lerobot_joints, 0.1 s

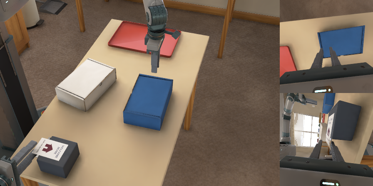R joints 6 63 -48 64 158 -85 -47, 353 -421 82, 7 98 -17, -1 -17 -98, 36. L joints 93 12 -125 73 104 -58 59, 684 73 162, 0 0 -100, 3 -100 0, 26. Torso joints 857. Base. Camera 967 -1016 1106, -22 68 -70, 95 30 -1
{"right_j1.pos": 5.9, "right_j2.pos": 63.3, "right_j3.pos": -48.2, "right_j4.pos": 63.9, "right_j5.pos": 158.5, "right_j6.pos": -85.2, "right_j7.pos": -47.1, "right_grip.pos": 28, "left_j1.pos": 92.8, "left_j2.pos": 11.8, "left_j3.pos": -124.9, "left_j4.pos": 73.5, "left_j5.pos": 103.8, "left_j6.pos": -58.2, "left_j7.pos": 58.8, "left_grip.pos": 21, "t1.pos": 856.6, "forward.pos": 0.0, "left.pos": 0.0, "turn_left.pos": 0.0}

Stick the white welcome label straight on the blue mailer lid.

{"right_j1.pos": 4.6, "right_j2.pos": 62.8, "right_j3.pos": -45.9, "right_j4.pos": 65.5, "right_j5.pos": 157.0, "right_j6.pos": -83.8, "right_j7.pos": -46.0, "right_grip.pos": 0, "left_j1.pos": 92.7, "left_j2.pos": 11.7, "left_j3.pos": -124.9, "left_j4.pos": 73.3, "left_j5.pos": 103.8, "left_j6.pos": -58.2, "left_j7.pos": 58.8, "left_grip.pos": 21, "t1.pos": 856.8, "forward.pos": 0.0, "left.pos": 0.0, "turn_left.pos": 0.0}
